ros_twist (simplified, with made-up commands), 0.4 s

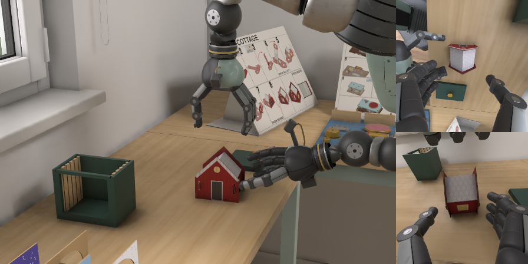R 415 35 56, 86 38 -36, 40 -92 -1, 94, tips 0 -56 145, 23 55 146, 0 55 147, -23 55 147. L 481 58 171, 1 -1 -100, 92 40 0, 92, tips 0 56 145, 23 -54 147, 0 -54 147, -23 -54 146. Base. Camera -248 1003 550, 61 -72 -32, -77 -64 -1

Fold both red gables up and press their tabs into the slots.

right_twist: {linear: {x: -0.113, y: -0.050, z: 0.058}, angular: {x: 0.00, y: 0.00, z: 0.00}}
right_gripper: {position: 0.106}
right_thumb: {thumb_x: 0.000, thumb_y: -0.012, thumb_z: 0.000}
right_index: {index_x: 0.000, index_y: 0.015, index_z: -0.001}
right_middle: {middle_x: 0.000, middle_y: 0.016, middle_z: 0.001}
right_ring: {ring_x: 0.000, ring_y: 0.016, ring_z: 0.000}
left_twist: {linear: {x: -0.001, y: -0.001, z: 0.000}, angular: {x: 0.00, y: 0.00, z: 0.00}}
left_gripper: {position: 0.092}
left_thumb: {thumb_x: 0.000, thumb_y: 0.000, thumb_z: 0.000}
left_index: {index_x: 0.000, index_y: 0.000, index_z: 0.000}
left_middle: {middle_x: 0.000, middle_y: 0.000, middle_z: 0.000}
left_ring: {ring_x: 0.000, ring_y: 0.000, ring_z: 0.000}
cmd_vel: {linear: {x: 0.000, y: 0.000}, angular: {z: 0.000}}
